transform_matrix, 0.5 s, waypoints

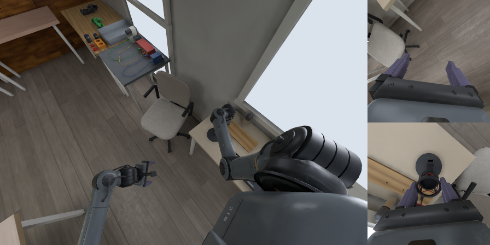R 252 -525 176, 0 0 -100, 86 51 0, 56. L 400 2 248, -8 -30 -95, -53 82 -22, 94. Base. Camera 199 -49 1045, 28 -35 -89, -78 -62 0
right matrix: -0.511 0.860 0.004 0.252 0.860 0.511 -0.002 -0.525 -0.004 0.002 -1.000 0.176; gripper: 0.056
left matrix: -0.845 -0.529 -0.076 0.400 -0.485 0.820 -0.303 0.002 0.223 -0.219 -0.950 0.248; gripper: 0.094
base: 0.000 0.000 0.000

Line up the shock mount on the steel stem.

right matrix: 0.532 0.847 0.004 0.251 0.847 -0.532 0.002 -0.525 0.004 0.002 -1.000 0.175; gripper: 0.046
left matrix: -0.845 -0.529 -0.077 0.400 -0.485 0.820 -0.303 0.002 0.223 -0.219 -0.950 0.248
